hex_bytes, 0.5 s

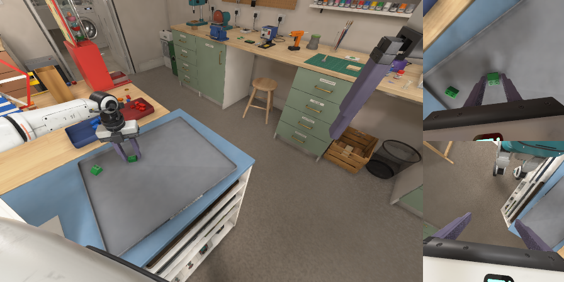R 269 181 183, 0 100 0, -94 0 34, 128. L -332 544 452, 0 100 0, 97 0 25, 45. Base. Head 20 45. Camera 1369, 0 71 71, 100 0 0

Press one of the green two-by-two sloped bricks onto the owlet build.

800800800800800800000800800804800800800D71800800800800800
